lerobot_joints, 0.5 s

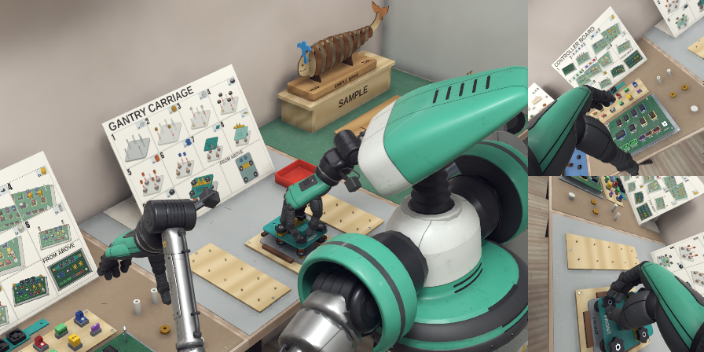R joints 109 65 -109 127 82 -45 11, 429 -114 924, 0 -1 -100, 60 80 -1, 11, tips 15 34 124, 24 60 126, 6 59 125, -10 40 66, -22 39 60. L joints -11 73 61 131 85 -99 25, 363 380 1115, 0 0 -100, -100 0 0, 96, tips 15 12 123, 21 -106 124, 4 -106 125, -13 -107 122, -28 -104 102. Torso joints 236. Base. Camera -591 1088 2065, 58 -61 -53, -73 -68 -1
{"right_j1.pos": 109.3, "right_j2.pos": 64.9, "right_j3.pos": -108.6, "right_j4.pos": 126.9, "right_j5.pos": 81.9, "right_j6.pos": -44.9, "right_j7.pos": 11.4, "right_grip.pos": 11, "right_thumb_x.pos": 15.3, "right_thumb_y.pos": 33.7, "right_thumb_z.pos": 124.4, "right_index_x.pos": 23.9, "right_index_y.pos": 60.3, "right_index_z.pos": 125.8, "right_middle_x.pos": 6.5, "right_middle_y.pos": 59.0, "right_middle_z.pos": 125.2, "right_ring_x.pos": -10.0, "right_ring_y.pos": 40.3, "right_ring_z.pos": 66.3, "right_little_x.pos": -21.7, "right_little_y.pos": 39.1, "right_little_z.pos": 60.0, "left_j1.pos": -11.5, "left_j2.pos": 72.6, "left_j3.pos": 60.5, "left_j4.pos": 130.6, "left_j5.pos": 84.7, "left_j6.pos": -98.5, "left_j7.pos": 25.4, "left_grip.pos": 100, "left_thumb_x.pos": 15.0, "left_thumb_y.pos": 12.0, "left_thumb_z.pos": 123.1, "left_index_x.pos": 21.1, "left_index_y.pos": -105.7, "left_index_z.pos": 124.2, "left_middle_x.pos": 4.0, "left_middle_y.pos": -106.2, "left_middle_z.pos": 125.3, "left_ring_x.pos": -12.5, "left_ring_y.pos": -106.9, "left_ring_z.pos": 121.5, "left_little_x.pos": -28.1, "left_little_y.pos": -104.4, "left_little_z.pos": 102.2, "t1.pos": 236.0, "forward.pos": 0.0, "left.pos": 0.0, "turn_left.pos": 0.0}

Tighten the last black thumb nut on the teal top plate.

{"right_j1.pos": 98.2, "right_j2.pos": 54.6, "right_j3.pos": -95.9, "right_j4.pos": 104.8, "right_j5.pos": 121.4, "right_j6.pos": -65.2, "right_j7.pos": -64.1, "right_grip.pos": 0, "right_thumb_x.pos": 15.7, "right_thumb_y.pos": 44.4, "right_thumb_z.pos": 122.0, "right_index_x.pos": 22.8, "right_index_y.pos": 52.3, "right_index_z.pos": 124.2, "right_middle_x.pos": 6.1, "right_middle_y.pos": 53.1, "right_middle_z.pos": 123.8, "right_ring_x.pos": -10.0, "right_ring_y.pos": 40.3, "right_ring_z.pos": 65.2, "right_little_x.pos": -21.2, "right_little_y.pos": 39.1, "right_little_z.pos": 57.8, "left_j1.pos": -11.5, "left_j2.pos": 72.6, "left_j3.pos": 60.5, "left_j4.pos": 130.6, "left_j5.pos": 84.7, "left_j6.pos": -98.5, "left_j7.pos": 25.3, "left_grip.pos": 100, "left_thumb_x.pos": 15.0, "left_thumb_y.pos": 12.0, "left_thumb_z.pos": 123.1, "left_index_x.pos": 21.1, "left_index_y.pos": -105.7, "left_index_z.pos": 124.2, "left_middle_x.pos": 4.0, "left_middle_y.pos": -106.2, "left_middle_z.pos": 125.3, "left_ring_x.pos": -12.5, "left_ring_y.pos": -106.9, "left_ring_z.pos": 121.5, "left_little_x.pos": -28.1, "left_little_y.pos": -104.4, "left_little_z.pos": 102.2, "t1.pos": 236.2, "forward.pos": 0.0, "left.pos": 0.0, "turn_left.pos": 0.0}
